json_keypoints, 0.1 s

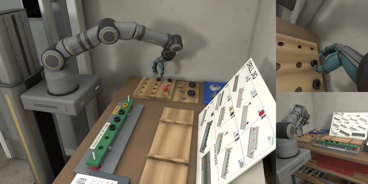R 471 272 55, 0 0 -100, -74 67 0, 33, tips 13 17 104, 20 62 105, 5 62 105. Base. Camera 666 -793 534, -25 84 -48, 96 26 -4
{"arm": {"points": [471.5, 272.5, 175.1, 491.0, 254.4, 55.2, 451.8, 289.6, 55.1], "thumb": [12.8, 16.8, 104.3], "index": [20.2, 62.0, 105.1], "middle": [5.3, 62.1, 105.4]}, "base": [0.0, 0.0, 0.000]}

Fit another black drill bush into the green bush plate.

{"arm": {"points": [471.0, 272.5, 165.5, 490.5, 254.4, 45.6, 451.2, 289.6, 45.5], "thumb": [13.0, 16.9, 104.3], "index": [20.1, 61.6, 105.0], "middle": [5.2, 62.2, 105.4]}, "base": [-0.1, 0.0, 0.000]}
